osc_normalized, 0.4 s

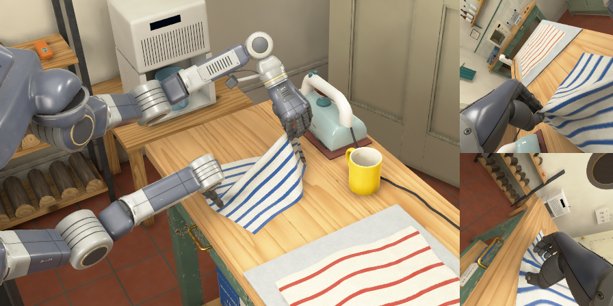R 316 418 28, 23 29 -93, -68 73 6, 46, tips 15 16 124, 21 77 125, 4 77 126, -13 78 122, -28 79 109. L 481 568 132, 14 11 -98, -69 72 -2, 0, tips 15 -31 124, 21 -45 124, 4 -45 125, -12 -47 122, -27 -49 109. Camera 813 -798 1192, -27 74 -62, 95 29 -7

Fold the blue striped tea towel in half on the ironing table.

[0.000, 0.000, 0.000, 0.000, 0.000, 0.000, 0.03, 0.000, 0.000, 0.000, 0.000, 0.000, 0.000, 0.000, 0.000, 0.000, 0.000, 0.000, 0.000, 0.000, 0.000, 0.000, -0.009, -0.012, 0.020, 0.000, 0.000, 0.000, 1.00, 0.000, 0.000, 0.000, 0.000, 0.000, 0.000, 0.000, 0.000, 0.000, 0.000, 0.000, 0.000, 0.000, 0.000, 0.000]
